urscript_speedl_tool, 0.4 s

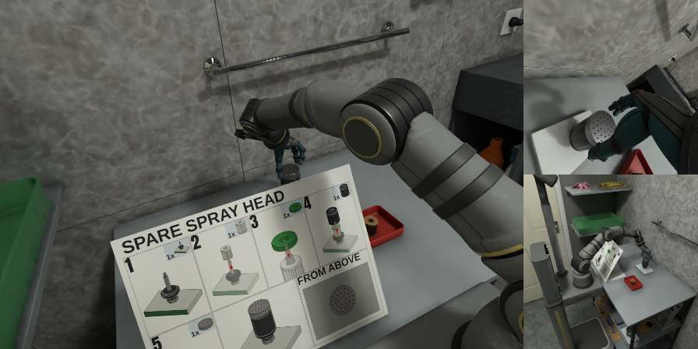R 27 441 690, 0 100 0, 68 0 74, 68, tips 11 0 105, 18 81 106, 4 79 106. Base. Camera 575, -6 55 83, 99 10 0

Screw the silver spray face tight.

speedl(in_tool([-0.027, -0.010, -0.148, -0.17, 0.55, 0.11]), a=5)
rq_move(0)
set_thumb([0.001, -0.007, -0.002])
set_index([0.001, 0.009, -0.003])
set_middle([-0.001, 0.008, 0.000])
set_base([0.000, 0.000, 0.000])
